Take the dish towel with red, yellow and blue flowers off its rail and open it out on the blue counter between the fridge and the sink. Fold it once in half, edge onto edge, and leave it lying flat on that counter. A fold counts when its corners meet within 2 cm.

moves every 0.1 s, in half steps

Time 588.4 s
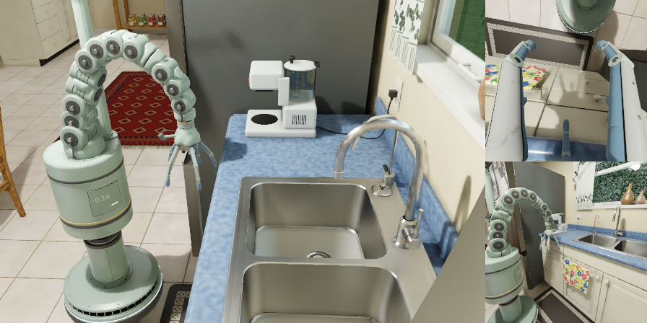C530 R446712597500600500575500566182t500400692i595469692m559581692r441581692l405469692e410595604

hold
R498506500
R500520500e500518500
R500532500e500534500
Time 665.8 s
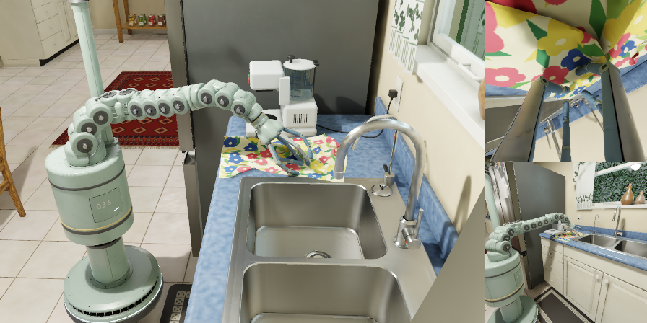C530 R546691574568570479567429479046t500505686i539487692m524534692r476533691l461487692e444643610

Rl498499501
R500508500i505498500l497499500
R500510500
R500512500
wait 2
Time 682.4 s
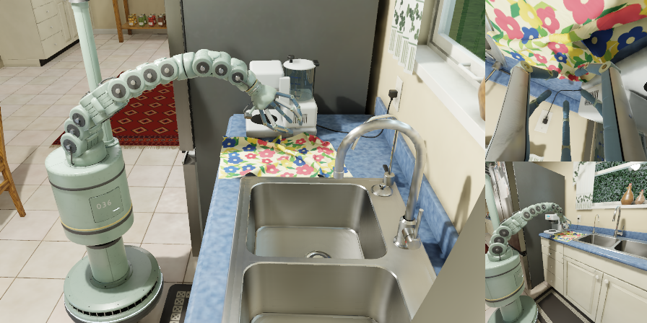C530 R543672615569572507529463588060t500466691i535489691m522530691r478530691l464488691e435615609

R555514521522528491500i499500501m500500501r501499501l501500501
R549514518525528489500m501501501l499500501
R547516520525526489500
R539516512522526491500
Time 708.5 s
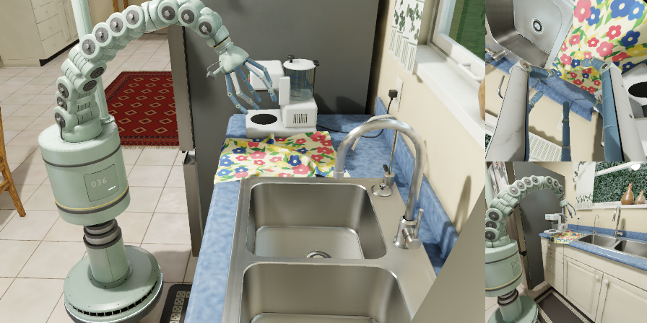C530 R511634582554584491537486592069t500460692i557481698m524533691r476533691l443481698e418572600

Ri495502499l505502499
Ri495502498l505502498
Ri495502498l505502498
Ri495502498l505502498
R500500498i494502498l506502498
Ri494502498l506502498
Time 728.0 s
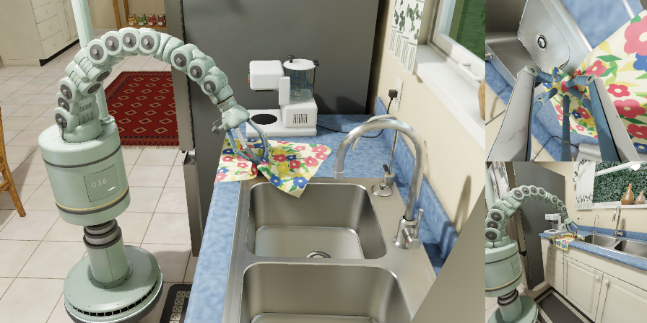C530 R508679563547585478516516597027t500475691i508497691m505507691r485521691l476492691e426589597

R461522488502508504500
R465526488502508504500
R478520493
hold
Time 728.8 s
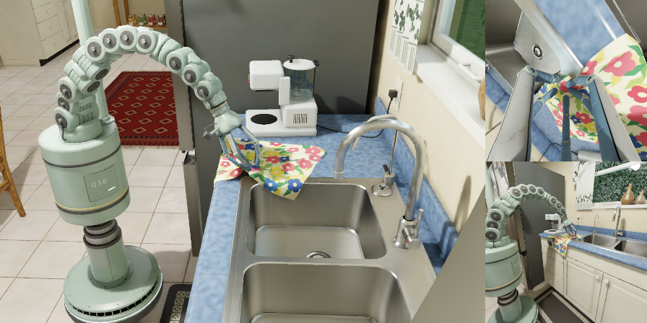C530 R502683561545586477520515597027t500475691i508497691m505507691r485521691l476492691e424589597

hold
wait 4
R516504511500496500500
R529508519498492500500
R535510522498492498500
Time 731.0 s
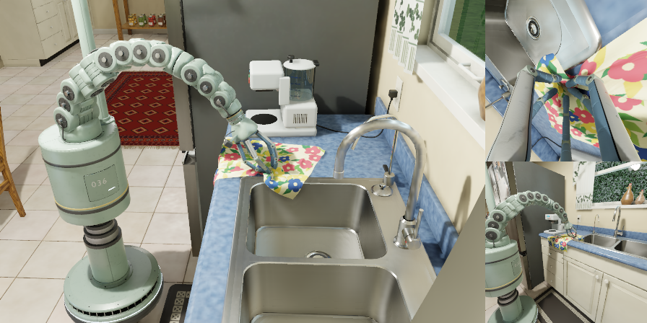C530 R517692570550585483507516598027t500475691i508497691m505508691r485521691l476492691e433600596

hold
Ri509497500m506508500
Ri512496502m506508501
hold
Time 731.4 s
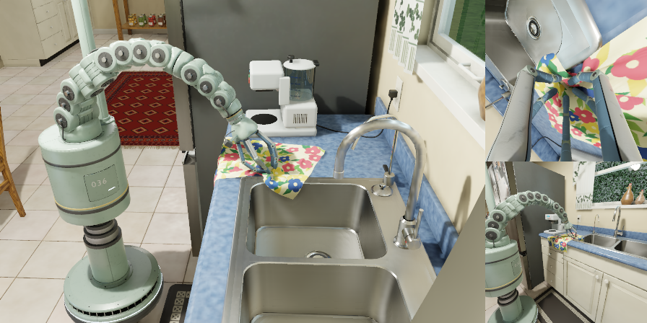C530 R517691570551585483507516598034t500475691i516495689m512516690r485521691l476492691e433600596

hold
R500504500
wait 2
R496490500
R494476498
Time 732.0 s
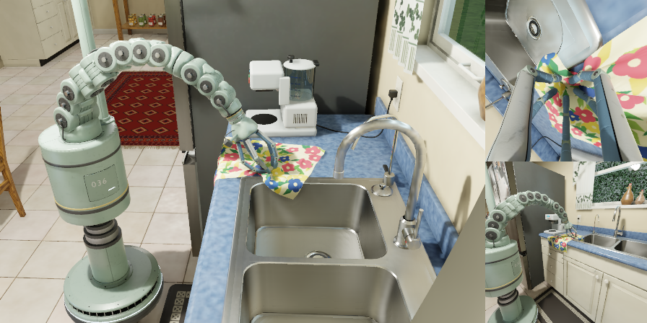C530 R517691570550585483507516598036t500475691i518494690m513517690r485521691l476492691e433599597

R494462498
R494456498
R494448500
R496444500502502500500
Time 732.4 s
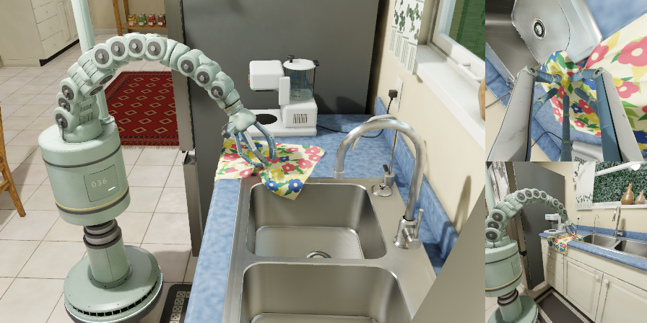C530 R515682569550585483507516598037t500475691i523492691m514520691r485521691l476492691e430593597

R500438500506506498500
R500434502508510496500
R500426504510510496500
R502420506510510496500
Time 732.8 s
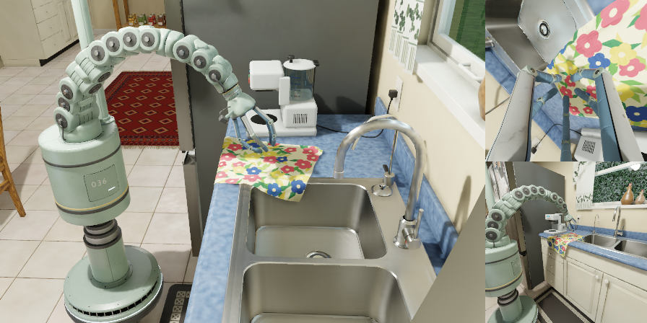C530 R515667570552584484513511599037t500475691i523492691m514520691r485521691l476492691e427586597

R502416504510510496500
R504408506510510496500
R506400508510510496500
R504406508510510496500
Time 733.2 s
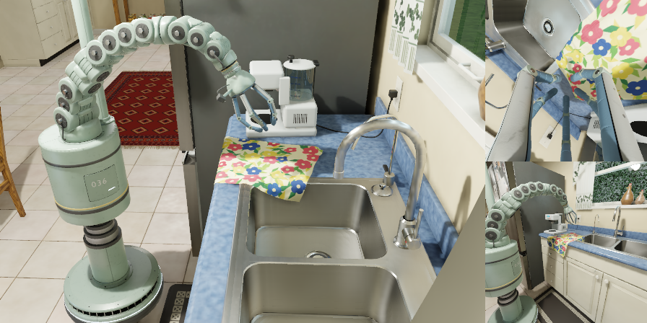C530 R516648571553584486521503598037t500475691i523492691m514520691r485521691l476492691e424579596

R502440504
R502478500
hold
hold
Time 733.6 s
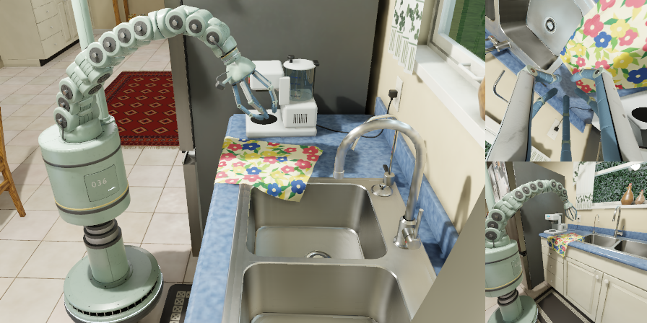C530 R516641572553584487523500597037t500475691i523492691m514520691r485521691l476492691e424578595

hold
hold
hold
R502500502
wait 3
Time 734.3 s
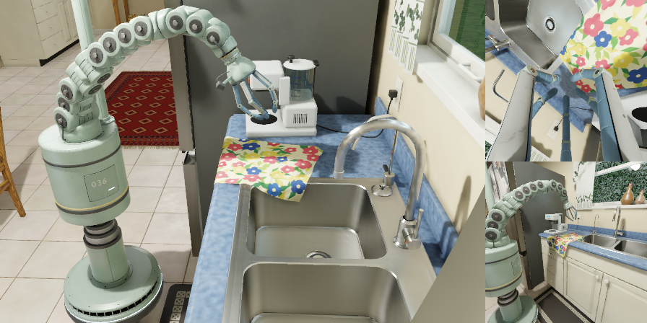C530 R516641572553584487523500597037t500475691i523492691m514520691r485521691l476492691e424578595

Rt500512499i512496501m506509500r494509500l488496501
Ri515495502l485495502
Rt500513498i515495502m507509500r494509500l485495502
Rt500514497i514495501m505507500r495506500l486495501
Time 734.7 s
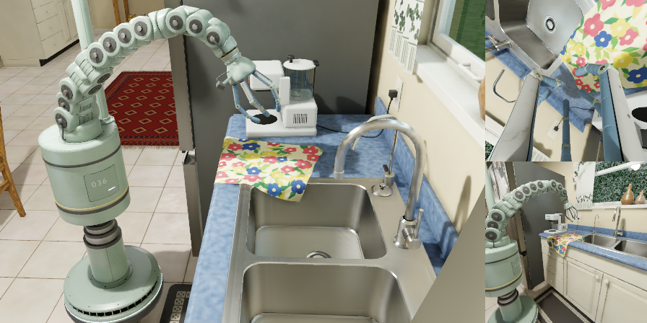C530 R516641572553584487523500597044t500490689i540487693m522530691r478530692l460487694e424578595

Rt500514497i513496500l487496500
Rt500512497i512496499l488496499
Rt500506498i511496499l489496499
Ri511496498l489496498
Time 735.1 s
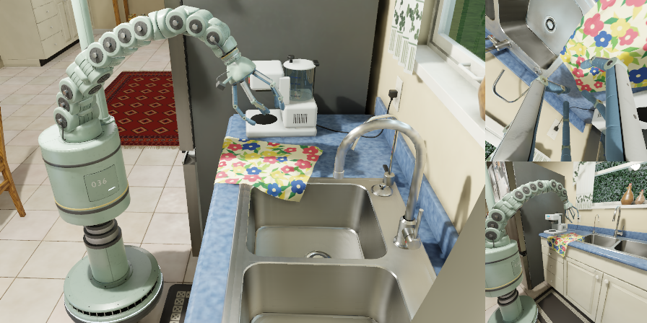C530 R516641572553584487523500597046t500505686i556482693m524533691r476533692l444482693e424578595

hold
hold
hold
Ri501500500
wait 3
R514524505514520495500
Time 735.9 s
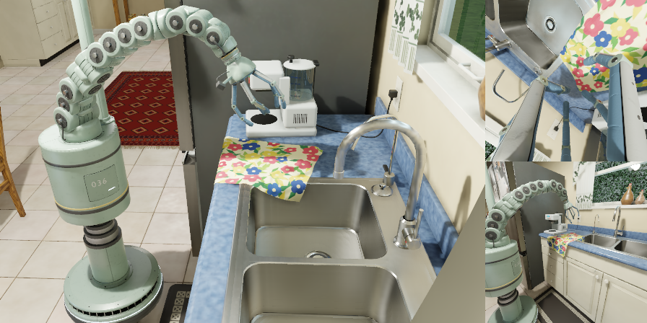C530 R516641572553584487523500597046t500505686i562480691m524533691r476533692l438480691e424578595

R528548509527540487500
R535562512531548483500
R533558512531550483500
R535556512533550484500
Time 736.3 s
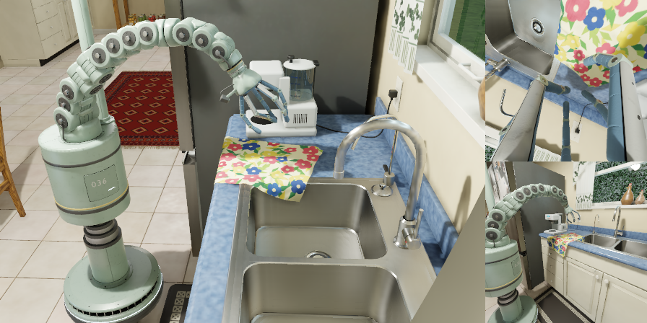C530 R523651574558581486551478583046t500505686i562480691m524533691r476533692l438480691e427583597

R537556512533550484500
R538554510531550481500
R538554510531550483500
R542552510533548482500
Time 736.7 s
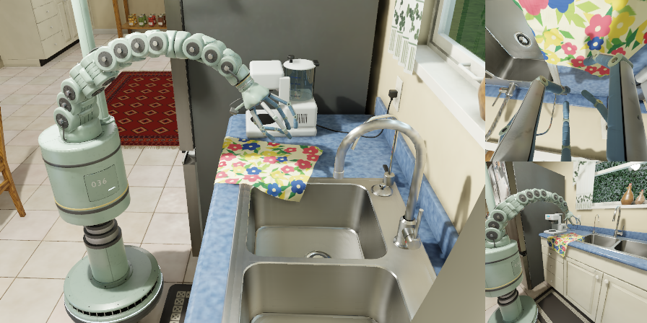C530 R532663576561577483572454552046t500505686i562480691m524533691r476533692l438480691e433592599

R546552510535546482500
R548550510535546482500
R550552510535546482500
R544550508535546480500
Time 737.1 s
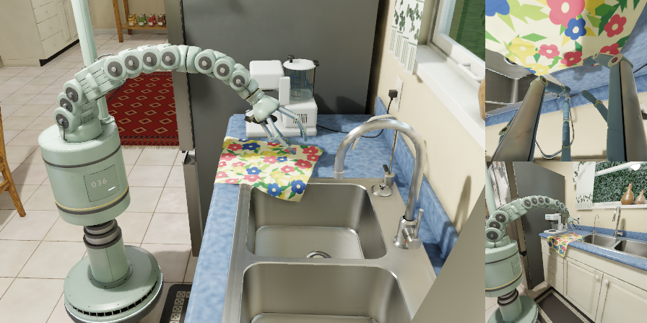C530 R542673578564574481576437513046t500505686i562480691m524533691r476533692l438480691e440604600

R536548506535544480500
R524550505527534485500
R514548503516522491500
R504546500508510494500
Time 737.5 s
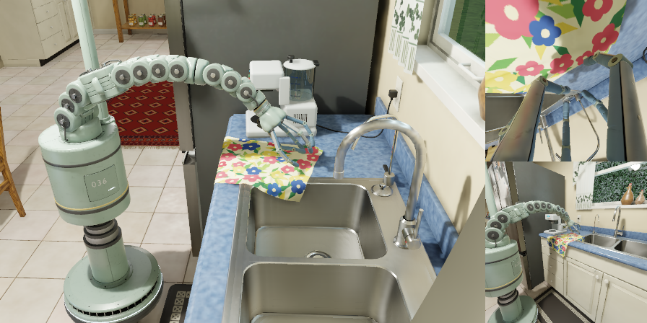C530 R548683579567571479569430481046t500505686i562480691m524533691r476533692l438480691e445613601

R500540498
R500528498
R502518500
R500510500
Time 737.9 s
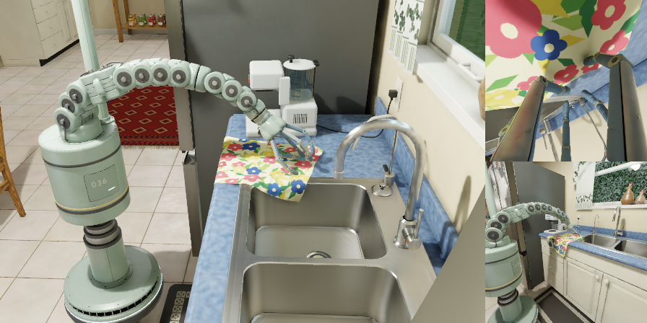C530 R548690579568570479567429479046t500505686i561480691m524533691r476533692l438480691e446617601

hold
Rl500500501
Ri502499501
hold
R506506500500500500500l499500501
R516508505498498496500i503499501
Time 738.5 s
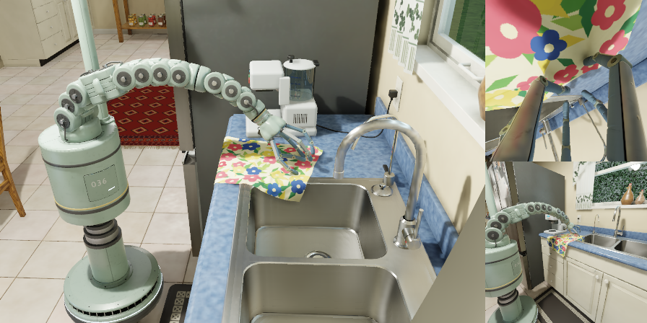C530 R548690579568570479567429479046t500505686i561480692m524533691r476533692l438480692e446617601

R526508507498496494500
R528508509498494492500
R528508507498494492500
R526508509498494492500i499500498l502500498
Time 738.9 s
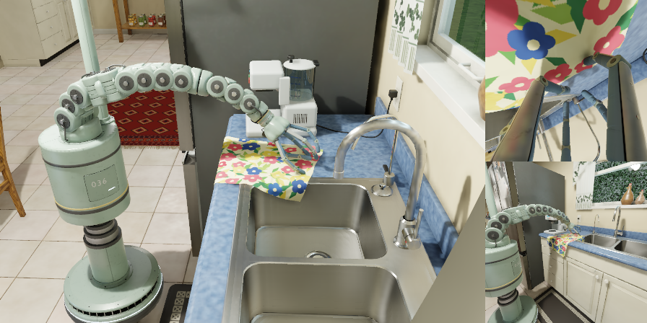C530 R554689581572566480564425482046t500505686i562480692m524533691r476533692l437480692e447621601

R528508509498494492500i500500497
R528508509498494492500l501500498
R530506509498494490500i503499499
R530506509498492490500i503499501l499500501
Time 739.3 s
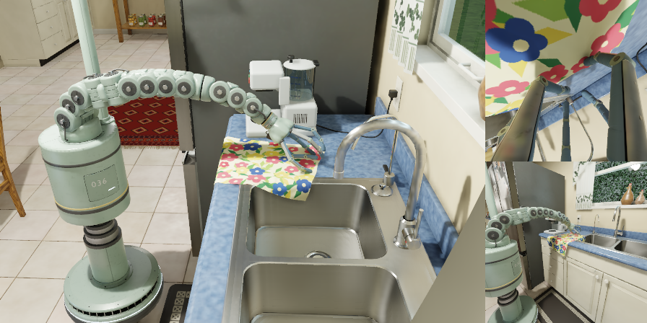C530 R560690583577561482560421486046t500505686i562480690m524533691r476533692l439480690e449627600

R522504507498494494500i501500502l500500502
hold
Ri500500502l499500502
R502506500l498499501
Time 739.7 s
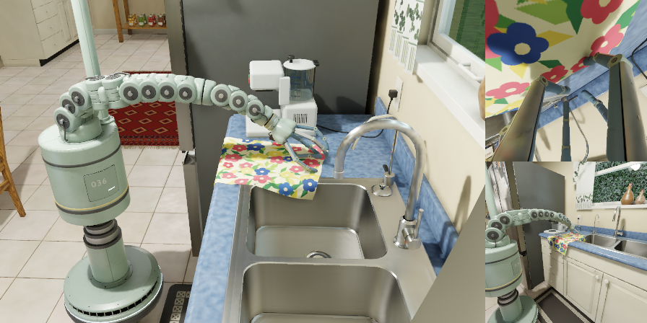C530 R563689584579559484558419488046t500505686i561480692m524533691r476533692l439480692e450630599

Ri501500502
Rl497499500
R500500500502502500500t500477505i468510499m495494500r505493500l533511499
R496466500512508499500t500459506i468510497m499498500r502498500l533511498
R492426502522516497500t500465504i483506497m503504500r497504500l522507498
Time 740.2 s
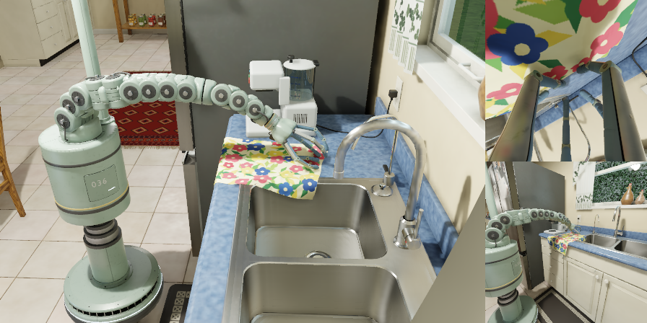C530 R563688584579559484557420484050t500480691i535488692m522530691r479529692l464488692e449628599

R486418501528522497500t500475501i506498500m505507500r495507500l496499500
R484446503530524499500t500488500i511497501l489496501
R480464499530526499500
R474470501528526499500l495499500
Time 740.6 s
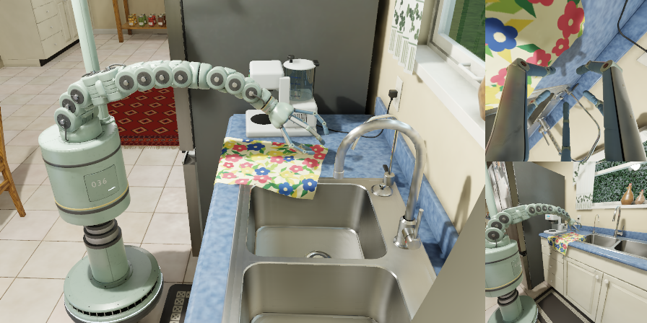C530 R559674584577561483550425458077t500455692i542486691m526536691r474536692l459487692e447616601

R474476503528524501500
R472472501528524499500
R468480498530526501500
R468484504530526501500
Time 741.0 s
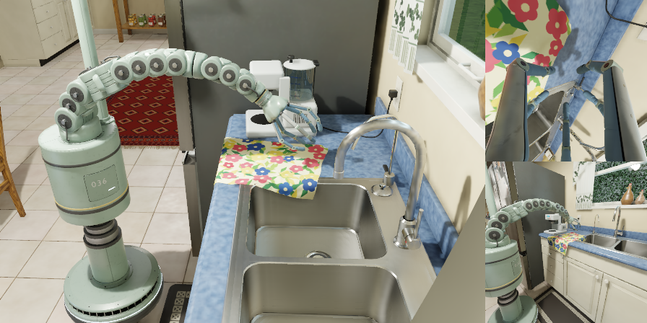C530 R553670584575564483540436435077t500455692i542486691m526536691r474536691l457486691e443606603

R468480502528526499500
R466484500528524499500
R466486502530524499500
R466484500530526499500
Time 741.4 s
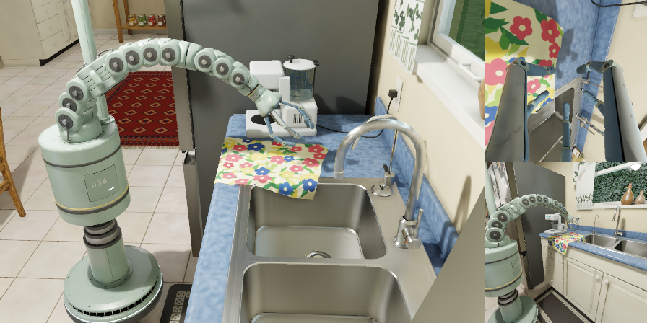C530 R546666585573567484526451417077t500455692i542486691m526536691r474536691l457486691e438598604

R464490500528526501500
R466486500528524501500
R466484500528524499500
R466490500528526499500
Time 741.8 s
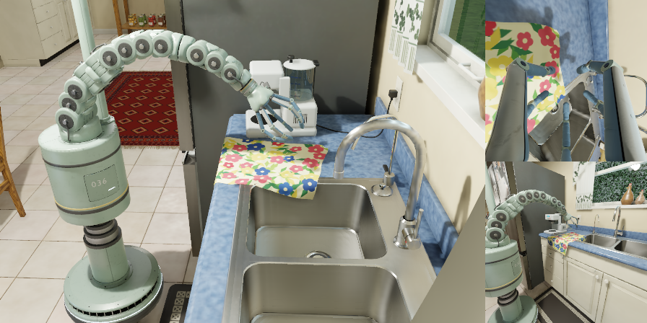C530 R538663585570570485509470405077t500455692i542486691m526536691r474536691l457486691e433592604

R468490500528528501500
R468484498526528501500
R466486500524530501500
R466490500524530501500
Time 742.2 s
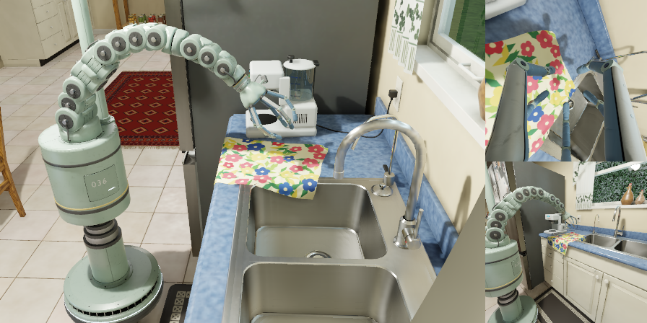C530 R531661585567572484489489401077t500455692i542486691m526536691r474536691l457486691e429586606

R466490500524530501500
R466488498526528501500
R468486500526528501500
R468488500524530501500
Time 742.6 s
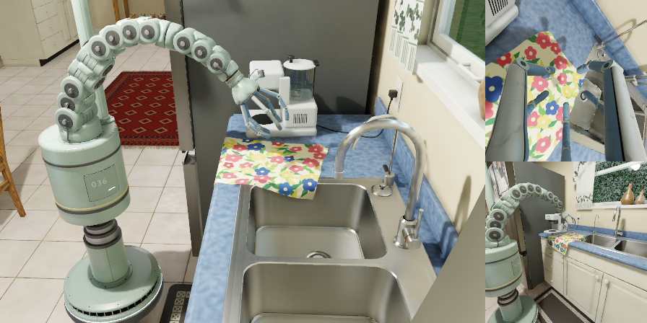C530 R523659585564575484468507405077t500455692i542486691m526536691r474536691l457486691e424582607

R466490498524530501500
R464490500524530501500
R464490498526528501500
R464492500526528501500
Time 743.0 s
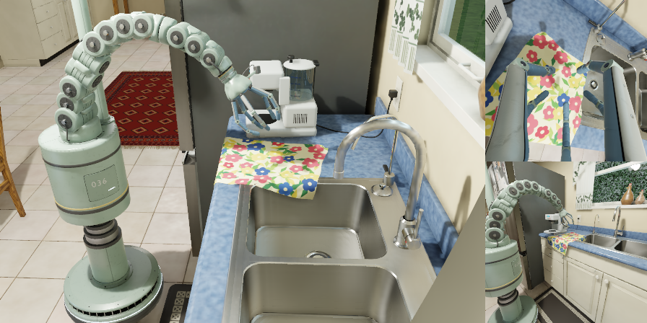C530 R516657585561578485449523417077t500455692i542486691m526536691r474536691l457486691e420577608

R464492498524530501500
R466492498524530501500
R466492498524528501500
R464492496526528501500
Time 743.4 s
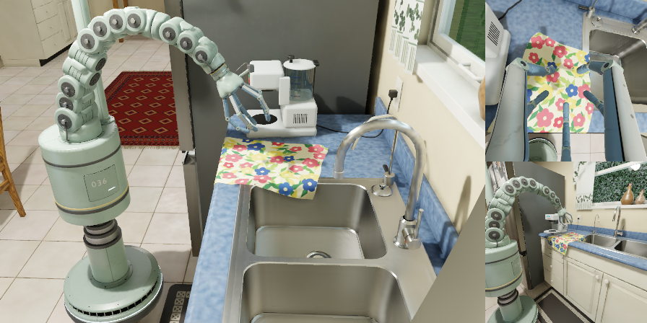C530 R508655585557581486433537436077t500455692i542486691m526536691r474536691l457486691e415574608

R462494498526530501500
R464496498524528501500
R478498499514518503500
hold
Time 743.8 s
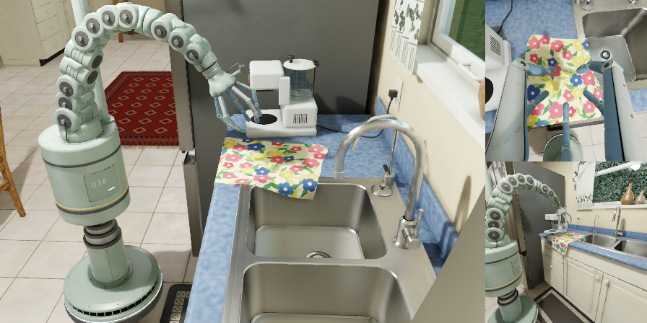C530 R501654584555583489423545456077t500455692i542486691m526536691r474536691l457486691e410571607

hold
hold
hold
R456508494502500504500
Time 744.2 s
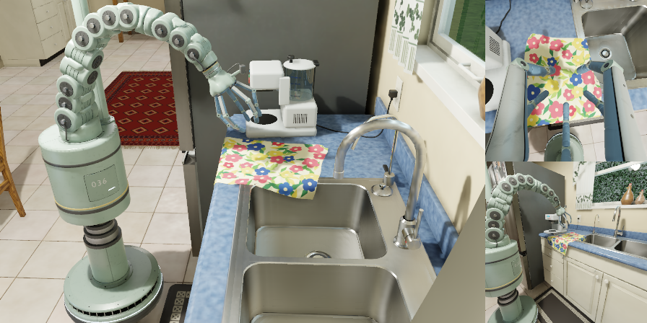C530 R500655584554583489422545456077t500455692i543486691m526536691r474536691l457486691e411571607

R414518488502502506500
R396526487502502508500
R406534488502502510500
R416542488501504512500
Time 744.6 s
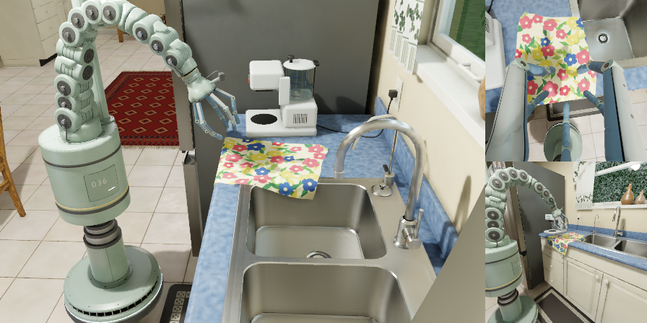C530 R479661582550586490419541458077t500455692i543486691m526536691r474536691l457486691e399567605

R422548488501504512500e473502487
R437552487502502510500
R445560487502500508500
R449572488500498508500
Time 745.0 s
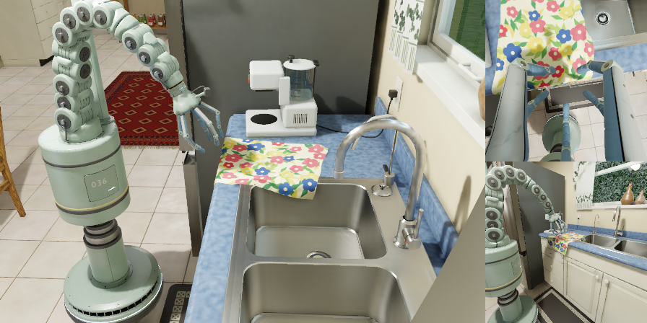C530 R466673579545589490417537459077t500455692i543486691m526536691r474536691l457486691e393568602

R455584488500496504500
R459592488500496504500
R466596490500496502500
R478594493500494498500
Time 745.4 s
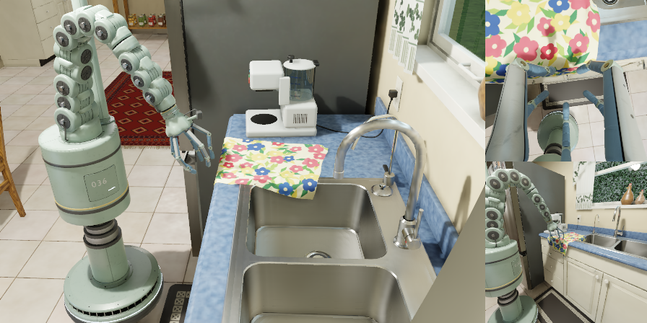C530 R458692577543590492418536456077t500455692i543486691m526536691r474536692l457486691e395577593

R488590495498494494500
R494590494496492490500
R496590496497492486500
R500584492499492484500e507590426
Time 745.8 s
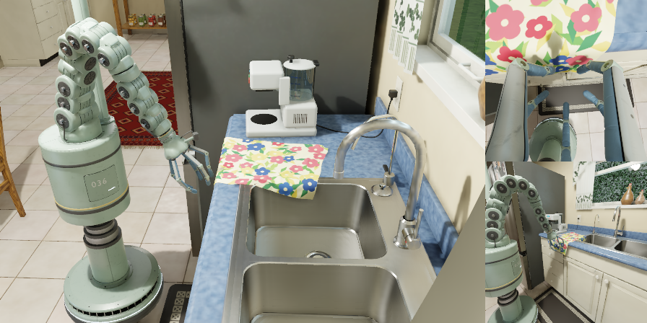C530 R457711576551586493423542451077t500455692i543486691m526536691r474536692l457486691e399592580

R502582494499492484500e507596428
R504574494497492484500
R504566492497494484500
R506562494499494486500
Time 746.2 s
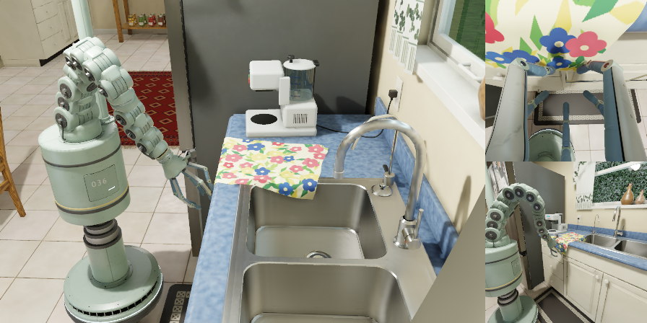C530 R459726575560580495431549446077t500455692i543486691m526536691r474536692l457486691e400611566

R508554494499496486500
R506532496
hold
hold
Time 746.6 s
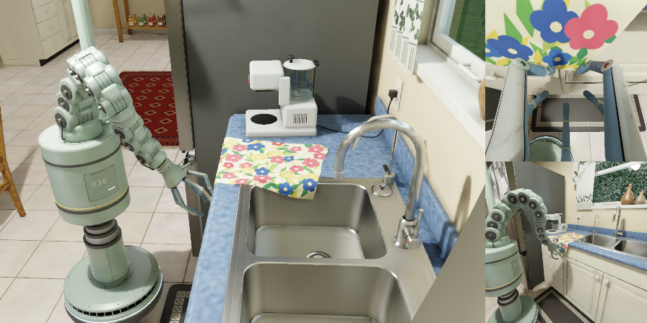C530 R460731575564577496434552445077t500455692i543486691m526536691r474536692l457486691e399623560

hold
hold
R514502499500498494500
R526504497500498490500
R532506496499500488500
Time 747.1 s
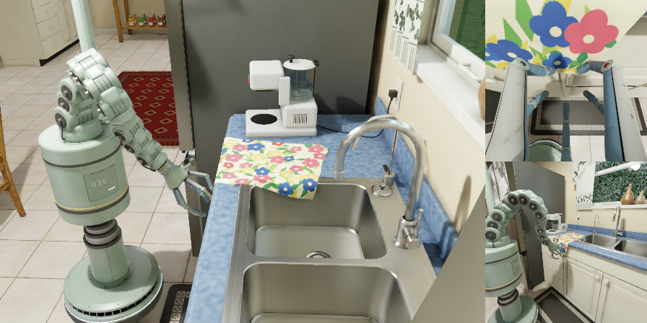C530 R463732574567575497436554445077t500455692i543486691m526536691r474536692l457486691e399625559

R532504498499500488500
R526504499500500492500
R518502499500500494500
R514502501500500494500
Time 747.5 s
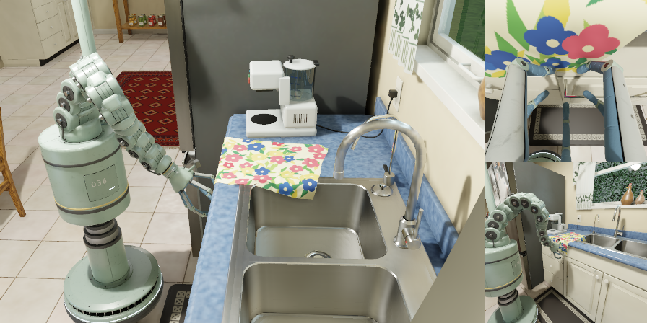C530 R469732574571570496440558445077t500455692i543486691m526536691r474536692l457486691e400630558

R514502501500500494500
R510502500
Re510496508
Rt500498500i502499500
